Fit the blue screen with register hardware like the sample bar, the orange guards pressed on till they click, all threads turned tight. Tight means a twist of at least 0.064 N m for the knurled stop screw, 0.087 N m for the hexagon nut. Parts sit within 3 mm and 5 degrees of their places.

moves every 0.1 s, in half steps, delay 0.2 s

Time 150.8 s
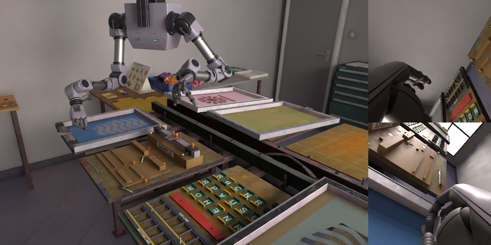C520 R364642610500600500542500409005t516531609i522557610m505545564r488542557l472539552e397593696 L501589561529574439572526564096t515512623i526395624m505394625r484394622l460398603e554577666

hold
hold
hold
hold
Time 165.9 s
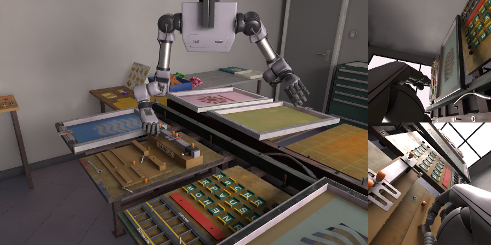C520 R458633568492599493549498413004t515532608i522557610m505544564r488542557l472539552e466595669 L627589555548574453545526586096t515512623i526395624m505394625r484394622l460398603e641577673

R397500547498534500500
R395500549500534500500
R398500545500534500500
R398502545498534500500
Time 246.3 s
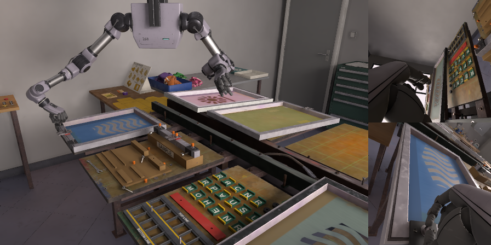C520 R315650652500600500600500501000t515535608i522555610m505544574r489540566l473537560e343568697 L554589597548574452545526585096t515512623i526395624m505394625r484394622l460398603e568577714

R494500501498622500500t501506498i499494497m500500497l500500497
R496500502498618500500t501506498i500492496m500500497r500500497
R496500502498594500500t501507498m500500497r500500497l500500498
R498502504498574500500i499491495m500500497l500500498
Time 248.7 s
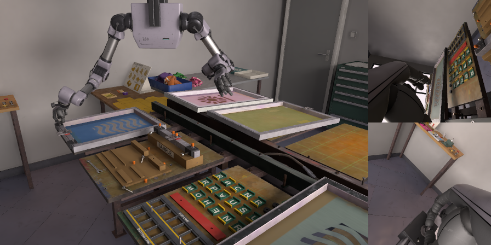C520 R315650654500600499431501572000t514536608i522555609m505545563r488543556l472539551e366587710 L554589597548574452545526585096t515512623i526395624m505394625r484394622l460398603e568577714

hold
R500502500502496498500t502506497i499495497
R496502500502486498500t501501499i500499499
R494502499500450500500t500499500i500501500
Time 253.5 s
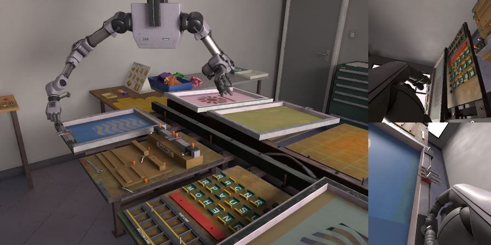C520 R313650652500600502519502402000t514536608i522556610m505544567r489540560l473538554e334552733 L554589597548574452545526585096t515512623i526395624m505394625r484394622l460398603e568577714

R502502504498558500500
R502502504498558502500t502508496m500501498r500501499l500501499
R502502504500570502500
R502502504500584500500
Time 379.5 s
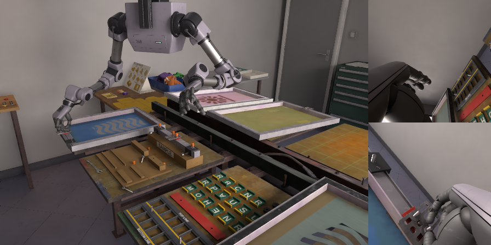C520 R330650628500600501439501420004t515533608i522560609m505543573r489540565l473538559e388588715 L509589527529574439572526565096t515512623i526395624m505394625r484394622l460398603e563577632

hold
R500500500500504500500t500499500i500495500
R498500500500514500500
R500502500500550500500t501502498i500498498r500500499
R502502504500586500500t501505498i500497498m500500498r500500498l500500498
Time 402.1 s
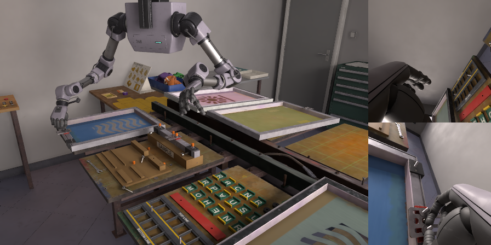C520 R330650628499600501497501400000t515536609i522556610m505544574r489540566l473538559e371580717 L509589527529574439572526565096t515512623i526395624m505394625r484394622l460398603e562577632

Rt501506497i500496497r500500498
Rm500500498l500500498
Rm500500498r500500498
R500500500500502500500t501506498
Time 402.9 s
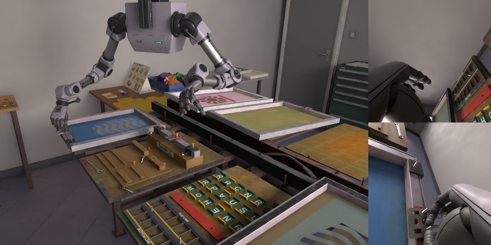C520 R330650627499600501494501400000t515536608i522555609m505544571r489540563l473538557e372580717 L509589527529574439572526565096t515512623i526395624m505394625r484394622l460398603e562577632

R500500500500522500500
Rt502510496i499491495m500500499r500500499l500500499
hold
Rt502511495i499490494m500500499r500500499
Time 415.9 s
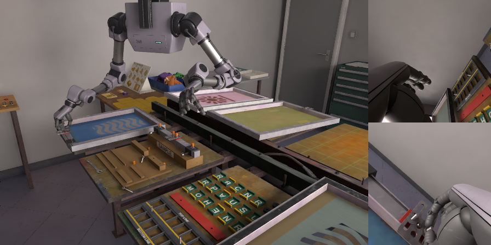C520 R331650628500600501422500437000t514536609i521554610m505545565r488542557l472540552e394590711 L509589527529574439572526565096t515512623i526395624m505394625r484394622l460398603e562577632

R502502500500518500500t506526483i498476480m500500499l500501499
hold
Rt507527482i498476479r500500499
hold
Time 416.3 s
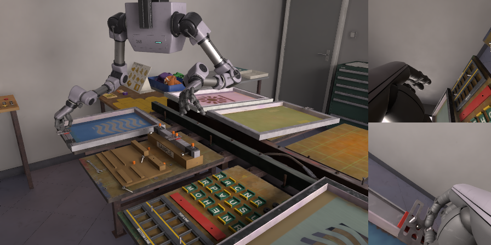C520 R331650628500600501413500451000t514536609i521554610m505545564r488543557l472540552e397592708 L509589527529574439572526565096t515512623i526395624m505394625r484394622l460398603e562577632

hold
R500504500500510498500
R500504500500520498500
R502504500500526500500
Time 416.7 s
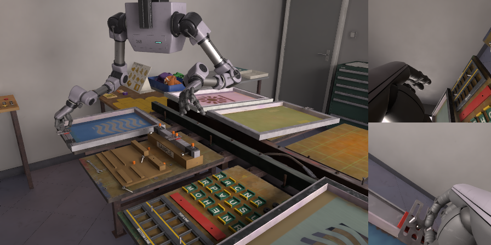C520 R331650628500600500412500452000t514536609i521554611m505545563r488543556l472540551e397592708 L509589527529574439572526565096t515512623i526395624m505394625r484394622l460398603e562577632

R502504500502526500500
R502504500502528500500
R502504500500528500500
R502504500500528500500
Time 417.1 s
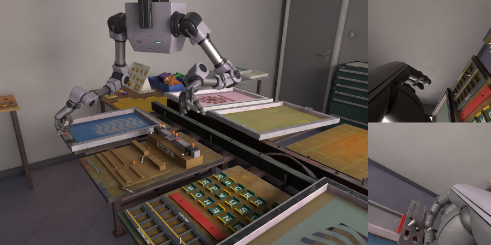C520 R331650628500600501405501468000t514536609i521554611m505545563r488543556l472540551e399593704 L509589527529574439572526565096t515512623i526395624m505394625r484394622l460398603e562577632

R502504500500526500500
R502504500500518500500
hold
hold
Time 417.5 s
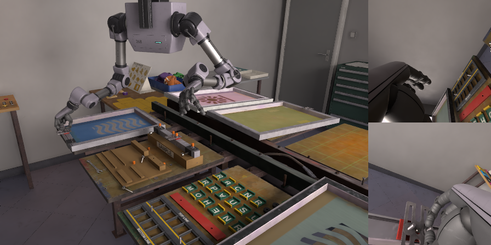C520 R331650628500600500401500487000t514536609i522554611m505545563r488543556l472540551e401594699 L509589527529574439572526565096t515512623i526395624m505394625r484394622l460398603e562577632

R500504500500510498500
R502504500500520498500
R502504500500526500500
R502504500500528500500
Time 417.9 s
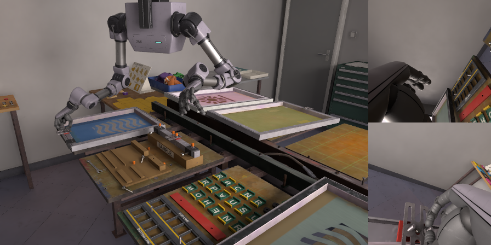C520 R331650628501600500400501493000t514536609i521554611m505545563r488543556l472540551e402595698 L509589527529574439572526565096t515512623i526395624m505394625r484394622l460398603e562577632

R502504500500528500500
R502504500502526500500
R502504500502526500500
R502504500500526500500
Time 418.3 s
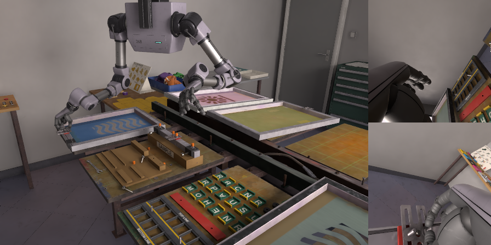C520 R331650628500600500401500512000t514536609i522554611m505545563r488543556l472540551e403595693 L509589527529574439572526565096t515512623i526395624m505394625r484394622l460398603e562577632

R502504500500518500500
hold
hold
R500504500500510498500
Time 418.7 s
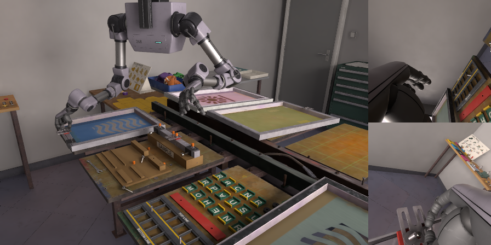C520 R331650628500600500403500526000t514536609i522555611m505545563r488543556l472540551e403596689 L509589527529574439572526565096t515512623i526395624m505394625r484394622l460398603e562577632

R502504500500520498500i499475478m500500499
R502504500500526500500
R502504500500528500500
R502504500500528500500
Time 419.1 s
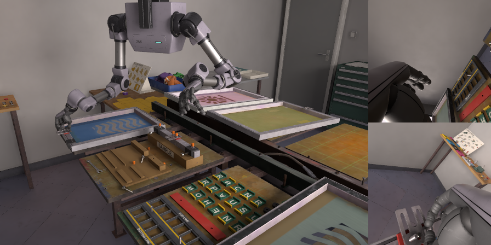C520 R331650628501600500406500534000t514536609i521554611m505545563r488543556l472540551e402596687 L509589527529574439572526565096t515512623i526395624m505394625r484394622l460398603e562577632

R502504500500528500500
R502504500500528498500
R502504500500526498500
R502504500500516500500
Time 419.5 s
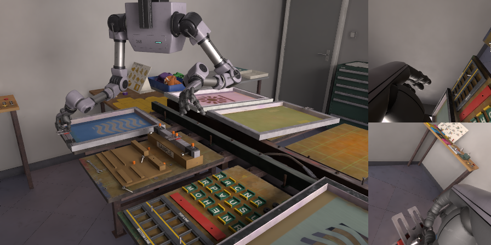C520 R331650628500600500415500552000t514536609i522555611m505545562r488543556l472540551e401596682 L509589527529574439572526565096t515512623i526395624m505394625r484394622l460398603e562577632

hold
hold
R502504500500510498500
R502504500500520498500
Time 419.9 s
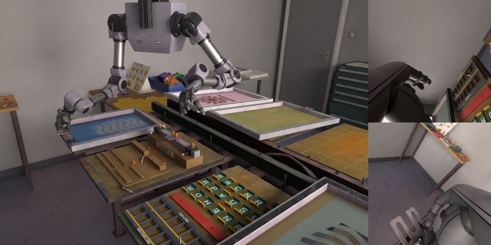C520 R331650628500600500420500560000t513536609i522555611m505545562r488543556l472540551e400596679 L509589527529574439572526565096t515512623i526395624m505394625r484394622l460398603e562577632

hold
R502504500502506500500t510527481
hold
hold
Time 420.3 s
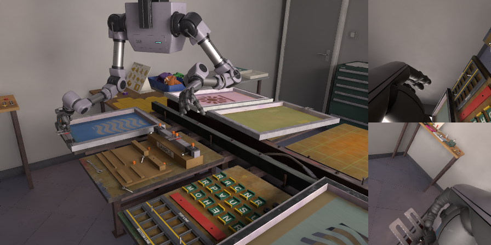C520 R331650628501600500425501567000t513536609i522555611m505545562r488543556l472540551e399595677 L509589527529574439572526565096t515512623i526395624m505394625r484394622l460398603e562577632

R502504502500496500500t508521487i499480484
R500504502500492500500t502508496i499492495
R500504502500488498500t499500500i500501500
R500504502500478498500t499499500
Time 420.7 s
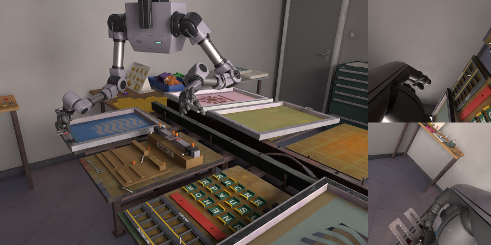C520 R331650628500600500424500566000t514536609i521554611m505545562r488543556l472540551e399595677 L509589527529574439572526565096t515512623i526395624m505394625r484394622l460398603e562577632

R500504502500444500500i500502500
R498504502500406500500t500498500
R498502502500388500500t500496500i500504500
R496500500498382500500t500494500i501505500
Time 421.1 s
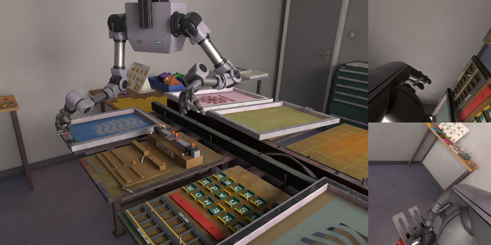C520 R331650628501600501409500542000t513535609i522556610m505545562r488543556l472540551e401596682 L509589527529574439572526565096t515512623i526395624m505394625r484394622l460398603e562577632

R498500500498384500500t500494500i501506500
R498498500498392500500t500497500i500503500
R498496498498430502500t501501500m500499505r500498504l500498503
R498496498498468502500t502503500i500499500m500498507r500497506l501498505
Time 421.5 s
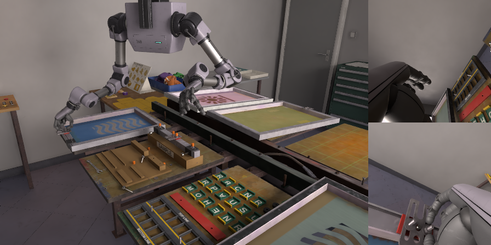C520 R331651629501600502407501464009t513529609i522561610m505545562r488543556l472540551e400594702 L509589527529574439572526565096t515512623i526395624m505394625r484394622l460398603e563577632

Rt502503500i500498500m500498508r500497507l501498506
Rm500500506r500499506l500499505
Ri500498500m500501505r500500505l500499504
R500500498500504500500t501504500i500495499
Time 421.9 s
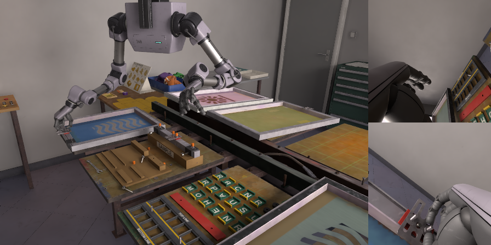C520 R331650628500600501417500444005t515532609i522560610m505543570r489540562l473538557e395591709 L509589527529574439572526565096t515512623i526395624m505394625r484394622l460398603e563577632

R500500498500508500500i499494500
Rt500504500i499494500m500500501
Rt500499500i500495500
Rt501504498i500496497
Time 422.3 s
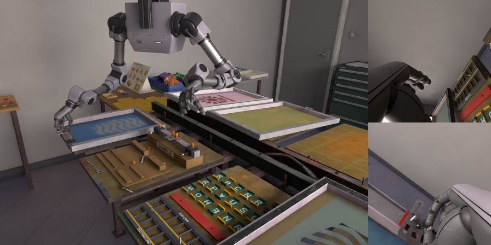C520 R331650628500600501415500447000t516535609i522555610m505544574r489540566l473537560e396591709 L509589527529574439572526565096t515512623i526395624m505394625r484394622l460398603e562577632

Rm500500498r500500498l500500499
Rt501506497i500496497l500501498
Ri500495497m500500497
Rt501506497i500494497r500501498l500501498
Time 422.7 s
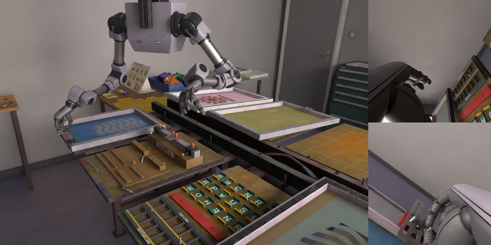C520 R330650628500600501415500447000t516535608i522554610m505544573r489540565l473537559e396591708 L509589527529574439572526565096t515512623i526395624m505394625r484394622l460398603e562577632

R500502500500504500500t501507497i500493496m500500498r500501498l500500498
R500502500500514500500t501508497m500500497r500500497l500500498
R502502500500526500500i499492496m500500497r500500497l500500498
R502502502500532500500t501509496l500501498
R502502502500532500500t502510496i499491495r500501499
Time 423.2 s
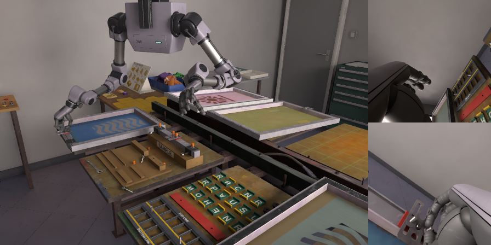C520 R330650628500600501413500450000t515535608i521554610m505544570r489541562l473538556e396592708 L509589527529574439572526565096t515512623i526395624m505394625r484394622l460398603e562577632

R502502502500522500500t503510495i499490494m500500499
Rt503511495
Ri499489493
Rt504512494i499488493
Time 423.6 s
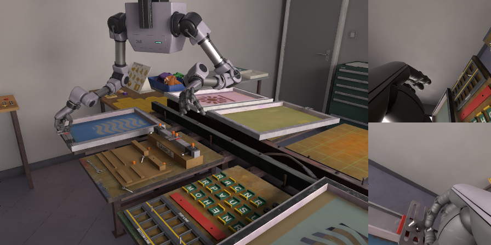C520 R331650628500600501405500468000t514535608i521554610m505544568r488541560l473539554e400593703 L509589527529574439572526565096t515512623i526395624m505394625r484394622l460398603e562577632

R500502502500502498500t504513494i499488492
R500502502500510498500t504514493i499487491
R500502502500520500500
R502502502500526500500t505515492i499486490
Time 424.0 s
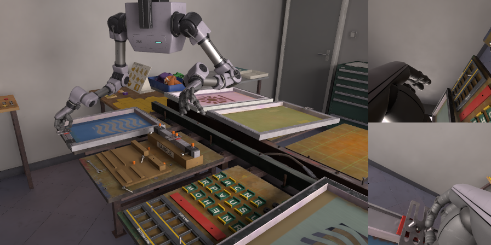C520 R331650628501600501405501470000t514535609i521554610m505544567r488541560l473539554e400593703 L509589527529574439572526565096t515512623i526395624m505394625r484394622l460398603e562577632

R502502502500526500500
R500502502500528500500t506516491i499485489r500500499
R502502502500528500500
R502502500502528500500t508518490i499484488m500500499l500500499
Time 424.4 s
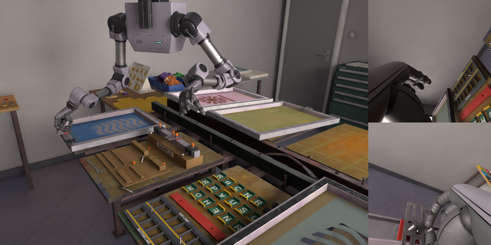C520 R331650628501600500401501487000t512535608i521554610m505544567r488541560l473539554e401594699 L509589527529574439572526565096t515512623i526395624m505394625r484394622l460398603e562577632

R502502500502524500500
R500502500500516500500t508519489i499482487r500500499
hold
hold
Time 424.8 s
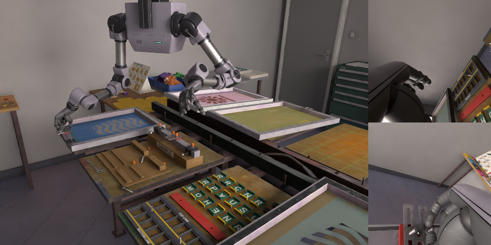C520 R331650628501600501400501505000t512535609i521554610m505544567r488541559l473539554e402595694 L509589527529574439572526565096t515512623i526395624m505394625r484394622l460398603e562577632

Rt509521488i499481486m500501499r500501499l500500499
Rt507516492i499485490
R500502502500496500500t503506498i500494497m500500499r500500501l500501500
R499502506500492500500t500499500i500501500m500499501r500499501l500500501
R499502506500486500500
R500502504500476500500t500498500
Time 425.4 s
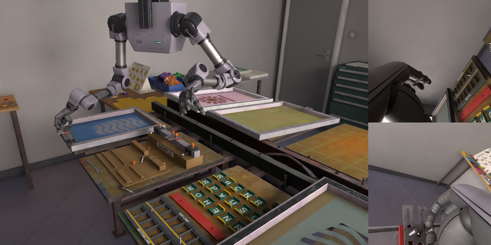C520 R331650628501600501400501505000t512535609i521554610m505544566r488542558l472539553e402595694 L509589527529574439572526565096t515512623i526395624m505394625r484394622l460398603e562577632

R500502500500444500500i500501500
R498500498500410500500t500496500i501503500
R498498500498392500500i501504500
R498498498498388500500
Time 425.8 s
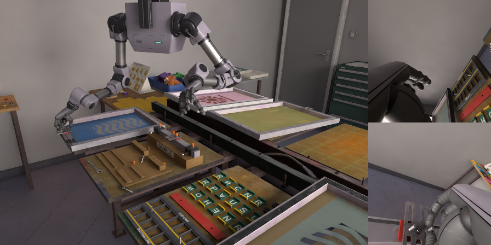C520 R331650629501600501401501484000t512534609i522555610m505543567r488541559l473539554e401594700 L509589527529574439572526565096t515512623i526395624m505394625r484394622l460398603e563577632

R498498496498388500500t500499500
R499498494498388500500t500501500i500502500m500500501r500500501l500500501
R498498496498388500500t502502500m500500504r500499503l500499503
R500496496498396498500t503502500m500500505r500499505l500499504
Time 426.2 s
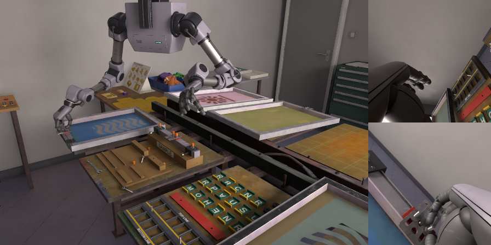C520 R331651628500600502440502420005t512531609i522559610m505543567r488541559l473539554e388588715 L509589527529574439572526565096t515512623i526395624m505394625r484394622l460398603e563577632

R502496496496428498500m500500505
R504496496r500500503l500499502
Ri500499500m500500502r500500502
Rt501500500l500500501
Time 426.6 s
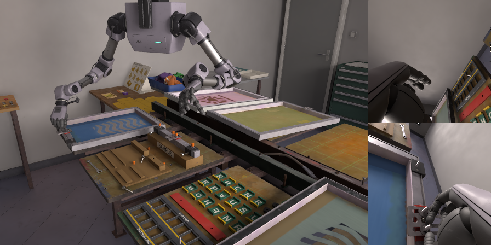C520 R330650628499600501504501400004t514533609i522561610m505543571r489540563l473538557e370580717 L509589527529574439572526565096t515512623i526395624m505394625r484394622l460398603e563577632

Rt501501500i500498500m500500501r500500502l500500501
R500500500500502500500t501505500i500495500m500500501r500500501
R502500502500506500500i499495500l500500501
Rt500501500i500495500
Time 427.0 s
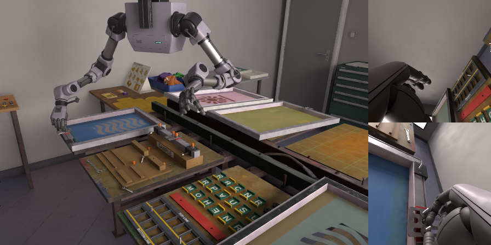C520 R331650628500600500506500400004t515533609i522560610m505543573r489540565l473538559e369579717 L509589527529574439572526565096t515512623i526395624m505394625r484394622l460398603e562577632

Rt500498500i499494500
Rt501503498i500495497
Rt501505498i500497497m500500498r500500498l500500499
R502504502t501507497i500496497l500500498
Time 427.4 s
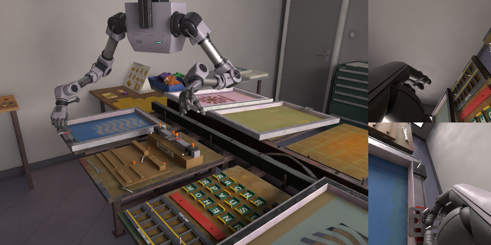C520 R331650628500600500504500400000t515535609i522555610m505543574r489540566l473538560e370579717 L509589527529574439572526565096t515512623i526395624m505394625r484394622l460398603e562577632

Rm500500498r500500498
Rt501507497i500494497m500500498r500500498l500500498
R502502500500502500500
R502502500500514500500t501508497i499493496m500500498
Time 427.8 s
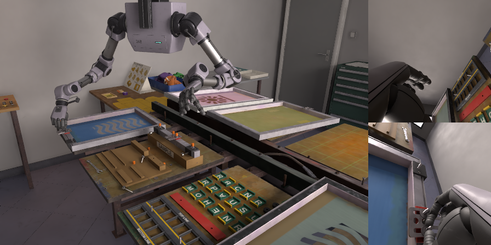C520 R331650628499600500503500400000t515535608i522554610m505543572r489540564l473538558e370579717 L509589527529574439572526565096t515512623i526395624m505394625r484394622l460398603e562577632

R502502502500526500500
R502502502500534500500t502510496i500492495r500501499l500501499
R502502500500532500500
R500502500500520500500t503510495i499490494m500500499
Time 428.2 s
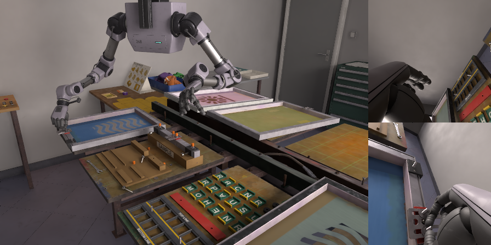C520 R331650628500600500491500400000t514536608i522555610m505543570r489540563l473538557e372580718 L509589527529574439572526565096t515512623i526395624m505394625r484394622l460398603e562577632

hold
R500502500500502500500t504512495i499489494r500500499l500500499
hold
Rt504513494i499488493m500500499
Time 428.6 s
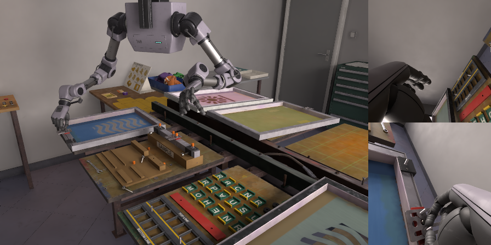C520 R331650628500600500480500402000t513536609i522554610m505543569r489541561l473539555e376582718 L509589527529574439572526565096t515512623i526395624m505394625r484394622l460398603e562577632

R500502500500502500500t505514493i499487492r500500499
R500502500500512500500
R500502502500520500500t505515492i499486491m500501499l500500499
R500504502500526500500
R500504502500526500500t506517491i499485490r500500499
R500504502500528500500
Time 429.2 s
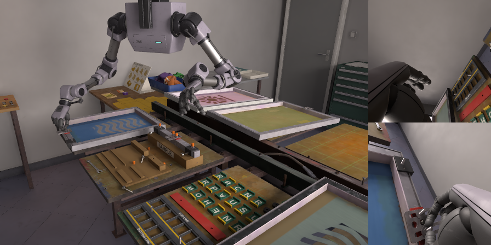C520 R331650628500600500473500404000t513536609i521554610m505544568r488541560l473539555e378583718 L509589527529574439572526565096t515512623i526395624m505394625r484394622l460398603e562577632

R500504502500528500500t507518490i499484489m500500499
R500504502500528500500
R500504502502524500500t509519489i499483487r500501499l500501499
R500504502502516500500
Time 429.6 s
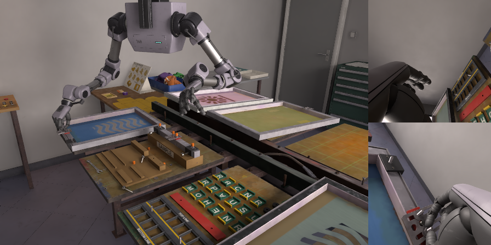C520 R331650628500600500455500411000t511536609i522554610m505544567r488541559l473539554e383585717 L509589527529574439572526565096t515512623i526395624m505394625r484394622l460398603e562577632

Rt510520488i499482486m500500499
hold
R500502502500502500500t510521487i499481485m500500499r500500499l500500499
hold
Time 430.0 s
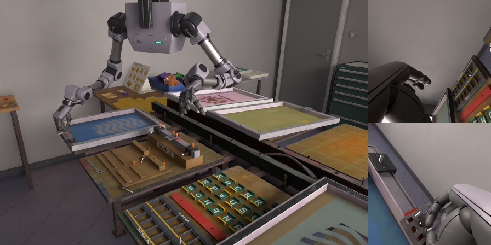C520 R331650628500600501446501416000t511536609i522554610m505544566r488542559l472539553e386587716 L509589527529574439572526565096t515512623i526395624m505394625r484394622l460398603e562577632

Rt511523486i499480484m500500499
R500502502500502500500
R500504502500514500500t511524485i499479483
R500504502500524500500
R502502500500520500500t511525484i498478482m500500499r500501499
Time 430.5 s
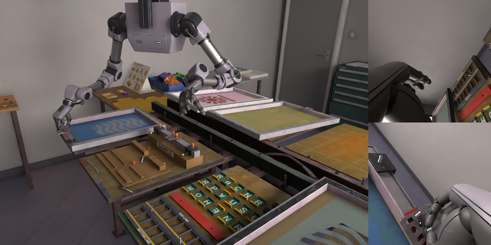C520 R331650628500600501444501417000t511536609i522554610m505544565r488542558l472539552e386587716 L509589527529574439572526565096t515512623i526395624m505394625r484394622l460398603e562577632

hold
Rt512526482i498477480l500501499
hold
Rt510521487i499481485
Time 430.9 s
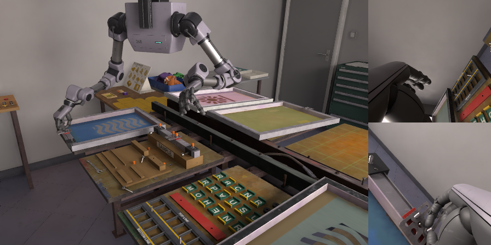C520 R331650628500600501436501423000t511536609i522554610m505544564r488543557l472540552e389588714 L509589527529574439572526565096t515512623i526395624m505394625r484394622l460398603e562577632

Rt504508497i500493496l500499500
Rt500499500i500501500l500499501
hold
R500504500t500498500
Ri500502500
Rt500496500i500504500
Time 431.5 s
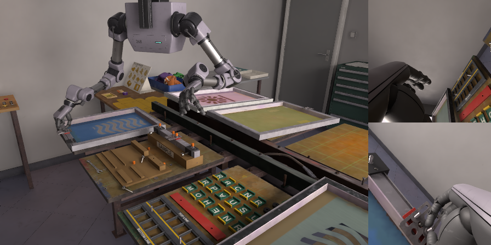C520 R331650628500600501436501423000t511536609i522555610m505544564r488543557l472539552e390588714 L509589527529574439572526565096t515512623i526395624m505394625r484394622l460398603e562577632

Rt502493500i501507500m500499503r500499503l500499502
Rt503495500m500500506r500498506l500499504
Rt503498500m500499507r500498507l500499505
Rt503501500m500500506l500499504
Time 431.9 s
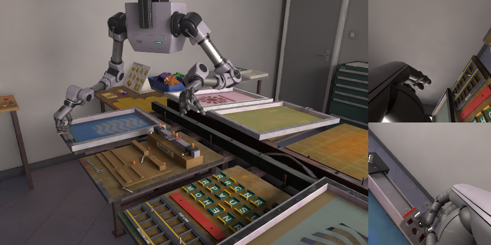C520 R331650628500600501436501424004t511532609i522559610m505544564r488543557l472539553e390588714 L509589527529574439572526565096t515512623i526395624m505394625r484394622l460398603e562577632

Rm500500504r500499503l500499503
R500496500m500500503r500499502
R500478500
R500460500m500500501r500500501l500500501
